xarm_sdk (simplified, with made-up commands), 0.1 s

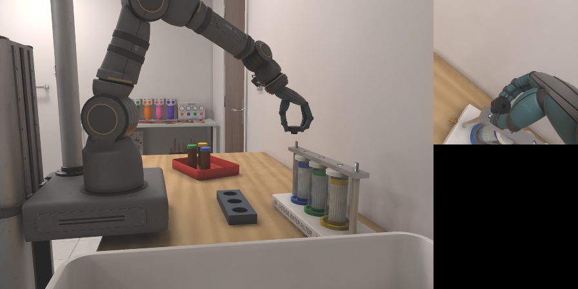R 529 86 219, 0 1 -100, 99 -16 0, 27, tips 13 20 104, 20 59 105, 5 60 105. Base. Camera 144 -812 328, 18 97 -16, 98 -19 0
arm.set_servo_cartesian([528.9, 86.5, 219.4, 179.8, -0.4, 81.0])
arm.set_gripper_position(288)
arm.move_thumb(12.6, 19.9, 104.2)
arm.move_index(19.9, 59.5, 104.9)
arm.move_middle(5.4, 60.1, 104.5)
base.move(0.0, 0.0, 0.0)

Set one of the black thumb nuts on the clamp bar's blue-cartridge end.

arm.set_servo_cartesian([534.2, 73.6, 215.2, 179.8, 0.2, 80.2])
arm.set_gripper_position(135)
arm.move_thumb(13.9, 34.6, 100.1)
arm.move_index(18.8, 51.5, 103.0)
arm.move_middle(5.3, 53.1, 102.6)
base.move(-0.1, 0.1, 0.0)
